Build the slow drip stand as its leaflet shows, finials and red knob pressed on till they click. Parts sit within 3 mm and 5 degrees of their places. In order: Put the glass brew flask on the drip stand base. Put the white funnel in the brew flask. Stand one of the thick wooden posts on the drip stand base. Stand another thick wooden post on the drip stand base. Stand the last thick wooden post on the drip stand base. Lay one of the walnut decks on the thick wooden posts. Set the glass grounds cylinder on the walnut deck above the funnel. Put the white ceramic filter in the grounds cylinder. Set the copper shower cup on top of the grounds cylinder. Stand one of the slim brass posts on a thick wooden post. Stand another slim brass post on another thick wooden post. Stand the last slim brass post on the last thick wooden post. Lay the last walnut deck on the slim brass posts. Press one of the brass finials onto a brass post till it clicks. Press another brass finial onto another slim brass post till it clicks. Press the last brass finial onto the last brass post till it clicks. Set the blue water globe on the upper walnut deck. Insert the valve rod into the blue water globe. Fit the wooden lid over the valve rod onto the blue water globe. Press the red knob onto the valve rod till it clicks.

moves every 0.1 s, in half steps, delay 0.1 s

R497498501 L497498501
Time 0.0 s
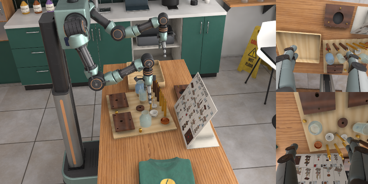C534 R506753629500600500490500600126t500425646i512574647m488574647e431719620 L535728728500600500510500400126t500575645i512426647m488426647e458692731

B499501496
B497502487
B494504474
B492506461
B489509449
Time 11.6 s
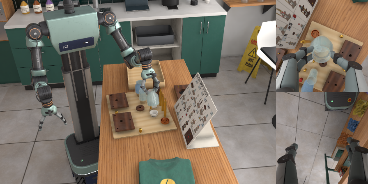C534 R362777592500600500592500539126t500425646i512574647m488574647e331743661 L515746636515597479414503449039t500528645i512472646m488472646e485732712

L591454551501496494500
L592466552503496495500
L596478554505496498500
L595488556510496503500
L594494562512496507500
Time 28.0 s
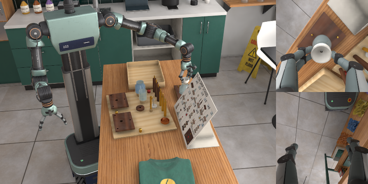C534 R362777592500600500592500539126t500425646i512574647m488574647e331743661 L573772703500600500427500432044t500530645i512469646m488469646e513698753

L495504502
L495506502
hold
L499500502
hold
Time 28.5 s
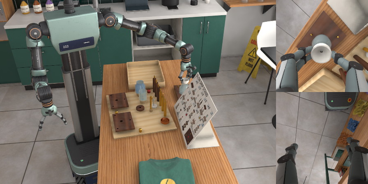C534 R362777592500600500592500539126t500425646i512574647m488574647e331743661 L573773703500600500427500432044t500530645i512469646m488469646e512699753

L496500503
L497500501
L497504501
L497506501
L496508500
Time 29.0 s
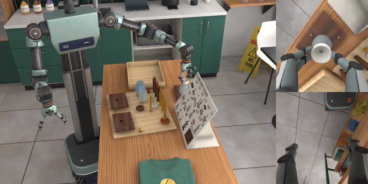C534 R362777592500600500592500539126t500425646i512574647m488574647e331743661 L573775703500600501427500432044t500530645i512469646m488469646e512700752

L497508501
L496508503
L496506503
hold
hold
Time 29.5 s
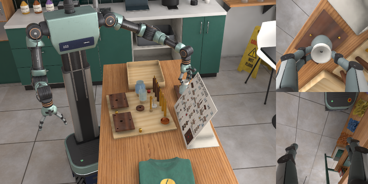C534 R362777592500600500592500539126t500425646i512574647m488574647e331743661 L573777703500600500427500432044t500530645i512469646m488469646e511702751

L497500501t500488497i500510498m500511497
L497502501t500495499i500504499m500504499
Lt500501500i500499500m500499500
L497500501t500502500i500498500m500498500
L497496501t500503500i500497500m500497500
L497490501t500504500i500496500m500496500
L496474503t500509500i500492500m500492500
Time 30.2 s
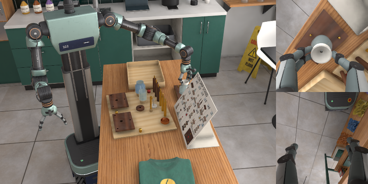C534 R362777592500600500592500539126t500425646i512574647m488574647e331743661 L573777703500600500427500432049t500532645i512467646m488466646e511702751

L496456500i500494500m500494500
L492444482m500496500
L484444459
L468450434t500501501
L452460418i500499501
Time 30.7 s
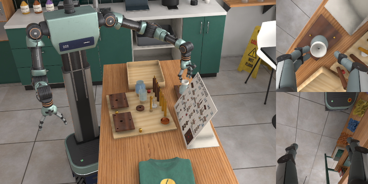C534 R362777592500600500592500539126t500425646i512574647m488574647e331743661 L571766697500600500427500432064t500541645i512461646m488460646e513698751

L435468415
L422474426
L407476445
L399476468
L396478492
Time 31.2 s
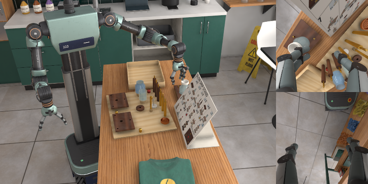C534 R362777592500600500592500539126t500425646i512574647m488574647e331743661 L554759679500600501427501432065t500541646i512460647m488460646e511705746

L397484509
L405496522499500502500
L422508529
L438520529
L459530520
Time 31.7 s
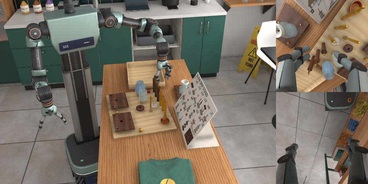C534 R362777592500600500592500539126t500425646i512574647m488574647e331743661 L529757681501600500427501432065t500541646i512460647m488460646e514689758

L480528512
L493514505
hold
hold
hold
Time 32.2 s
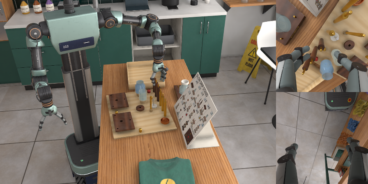C534 R362777592500600500592500539126t500425646i512574647m488574647e331743661 L524763683500600500427500432065t500541646i512460647m488460646e515686760

hold
hold
L498498503
hold
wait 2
L498522503t500492500i500508500m500508501
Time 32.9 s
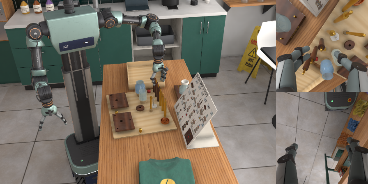C534 R362777592500600500592500539126t500425646i512574647m488574647e331743661 L524763683500600500427500432065t500541646i512460647m488460646e515685760

L498546503t500488500i500512500m500512501
L496554503t500488500i500512500m500512501
L496548503t500488500i500513500m500512500
L497536501t500487500i500513500m500513500
L497524501t500487500i500513500m500513500
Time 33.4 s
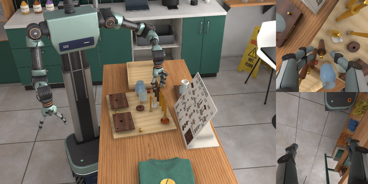C534 R362777592500600500592500539126t500425646i512574647m488574647e331743661 L524773684500600500427500432040t500529646i512472647m488472647e507703760

Lt500496499i500503499m500503499
Lt500493498i500506498m500506498
Lt500487495i500511496m500510496
L496498503t500488496i500510497m500510497
Lt500491497i500508498m500507498
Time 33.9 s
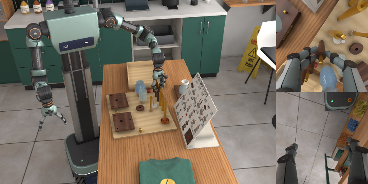C534 R362777592500600500592500539126t500425646i512574647m488574647e331743661 L524777683500600500427500432016t500517645i512483646m488484646e505707760

Lt500490496i500509497m500508498
Lt500488495i500511497m500509497
Lt500487495
Lm500509497
Li500511496m500510497
Lt500486495i500512496
Lt500486494
Lm500510496
L499498502t500485494m500511496
hold
Lt500485493i500513495
Lt500484493m500512496
L497494501i500514495
L497484501
L497472501t500483492m500513495
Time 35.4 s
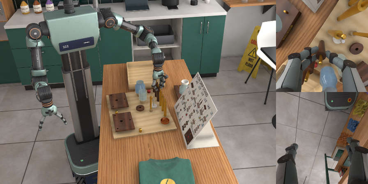C534 R362777592500600500592500539126t500425646i512574647m488574647e331743661 L524777684500600500427500432015t500516645i512483646m488485646e505707760

L499462502i500515494
L506452501
L521444500499500502500
L546442500499498502500
L572440502501496503500
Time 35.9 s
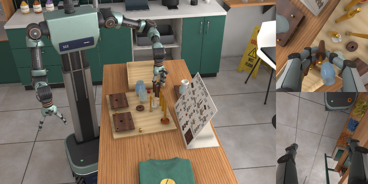C534 R362777592500600500592500539126t500425646i512574647m488574647e331743661 L527765683500600500427500432015t500516645i512483646m488485646e514689760

L588448503501496503500
L595456510500494500500
L599462516499492497500
L601466520498492495500
L601472520498494492500
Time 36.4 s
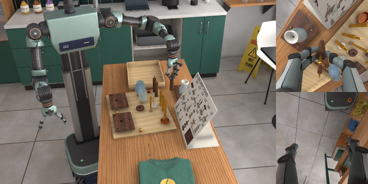C534 R362777592500600500592500539126t500425646i512574647m488574647e331743661 L552753685499600500431499428015t500516645i512483646m488485646e516689755

L603476521498494492500
L598486525499494493500
L594498532500496496500
L580518545501496498500
L559540558502496501500
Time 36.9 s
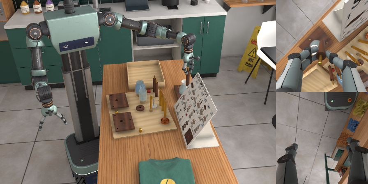C534 R362777592500600500592500539126t500425646i512574647m488574647e331743661 L577750691503600498435500424015t500516645i512483646m488485646e516696745

L537554560503496502500
L521558553503498502500
L507552532502500501500
L501538514
L496526503
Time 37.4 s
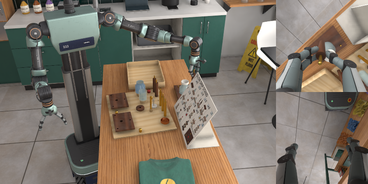C534 R362777592500600500592500539126t500425646i512574647m488574647e331743661 L587765704499600499436499423015t500516645i512483646m488485646e515699737

L497516501
hold
L496500503
hold
hold
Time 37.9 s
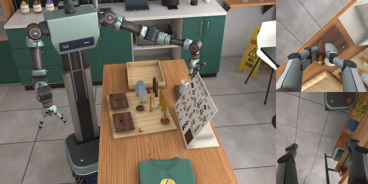C534 R362777592500600500592500539126t500425646i512574647m488574647e331743661 L587768704500600500436499423015t500516645i512483646m488485646e515700736

hold
hold
hold
L496496500
hold
L496496500
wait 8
L495496504
L495496509
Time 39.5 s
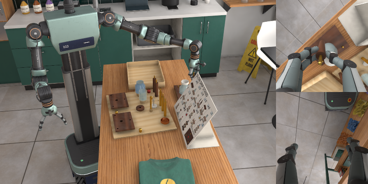C534 R362777592500600500592500539126t500425646i512574647m488574647e331743661 L587768704500600499436499423015t500516645i512483646m488485646e515700737

L495500509
L496506507
L496506503
L497502501
L497500501
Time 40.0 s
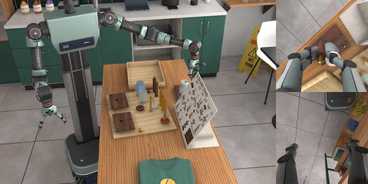C534 R362777592500600500592500539126t500425646i512574647m488574647e331743661 L587770705500600499436499423015t500516645i512483646m488485646e515701737

L497502501
L496504503
L495506502
L495508502
L497508501
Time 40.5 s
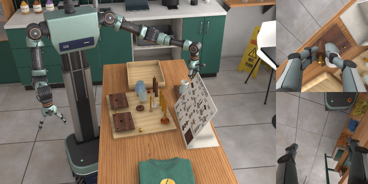C534 R362777592500600500592500539126t500425646i512574647m488574647e331743661 L587772705500600499436499423015t500516645i512483646m488485646e514702736

L497506501
L497504501
hold
hold
hold
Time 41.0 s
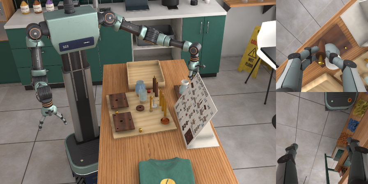C534 R362777592500600500592500539126t500425646i512574647m488574647e331743661 L587773705500600500436500423015t500516645i512484646m488485646e514702735

L497502501t500487495i500512496m500511496
L496504503t500495499i500505499m500504499
Lt500501500i500499500m500499500
L496502503t500502500i500498500m500498500
L497500501t500503500i500497500m500496500
L497492501t500503500i500496500m500496500
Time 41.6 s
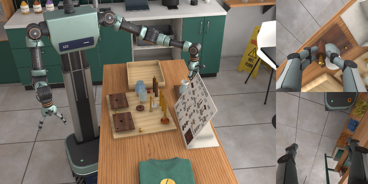C534 R362777592500600500592500539126t500425646i512574647m488574647e331743661 L587773705500600500436500423020t500519645i512481646m488483646e514702735

L497478501t500512500i500488500m500488500
L496466503t500518500i500483500m500482500
L496458503
L495452502m500490500
L497450501
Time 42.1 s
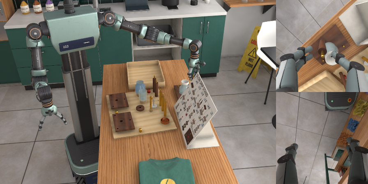C534 R362777592500600500592500539126t500425646i512574647m488574647e331743661 L587765705500600500436500423055t500536645i512465647m488465646e515699739

L496450500
L488448489
L476446477500502500500
L455462458500504500500
L433480444500506500500
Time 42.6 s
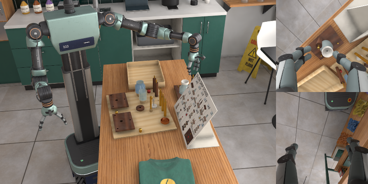C534 R362777592500600500592500539126t500425646i512574647m488574647e331743661 L584754701500600500436500424057t500538645i512464646m488464646e516695743

L416494441500506500500
L409500449499506502500
L402508461499508502500
L405514474499508502500
L424520487
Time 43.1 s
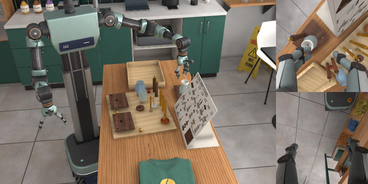C534 R362777592500600500592500539126t500425646i512574647m488574647e331743661 L562754688500600500431500428057t500538645i512464646m488464646e515694751

L450520495499502502500
L473512499
hold
hold
hold
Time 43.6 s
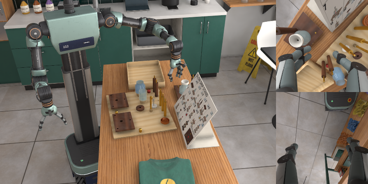C534 R362777592500600500592500539126t500425646i512574647m488574647e331743661 L553758686500600500430500429057t500538645i512464646m488464646e515691756

hold
hold
L500496504
hold
hold
hold
